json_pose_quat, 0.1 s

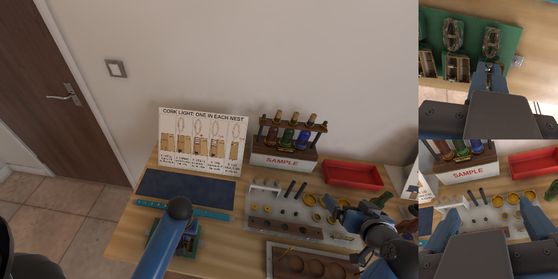R 453 -328 303, 82 0 -57, 0 -100 0, 94. L 354 147 61, 0 0 -100, 1 -100 0, 11. Base. Camera 109 14 866, 67 12 -73, 18 -98 0
{"right": {"position": [0.453, -0.328, 0.303], "rotation": [0.000, -0.887, 0.001, -0.461], "gripper": 0.094}, "left": {"position": [0.354, 0.147, 0.061], "rotation": [0.000, -1.000, -0.003, 0.000], "gripper": 0.011}, "base": [0.000, 0.000, 0.000]}

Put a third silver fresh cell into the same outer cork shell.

{"right": {"position": [0.452, -0.328, 0.303]}, "left": {"position": [0.335, 0.147, 0.058], "gripper": 0.009}}
